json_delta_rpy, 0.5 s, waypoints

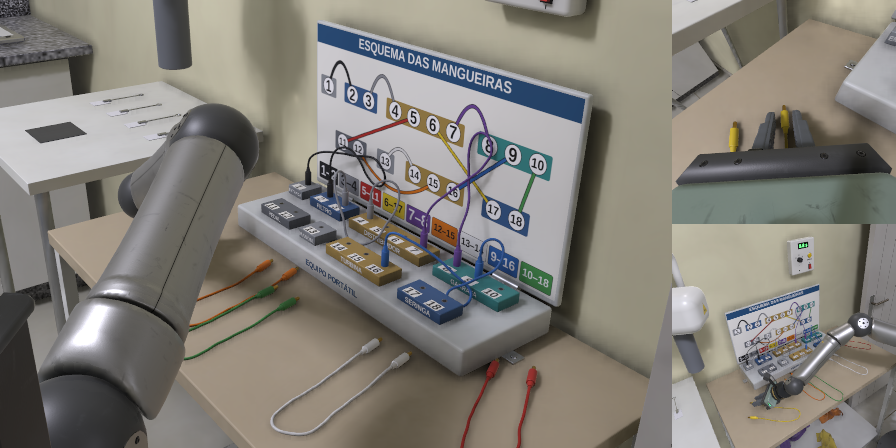R 842 104 25, 81 -8 -57, -10 -99 0, 23. Base. Camera -427 -232 639, 90 5 -43, 6 -100 1

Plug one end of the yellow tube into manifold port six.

{"arm": {"position": {"x": 0.3, "y": -0.1, "z": -7.3}, "rotation": {"roll": 0.0, "pitch": -0.2, "yaw": -0.6}, "grip": 0.00}, "base": {"forward": -0.1, "left": -0.1, "turn_left": 0.0}}
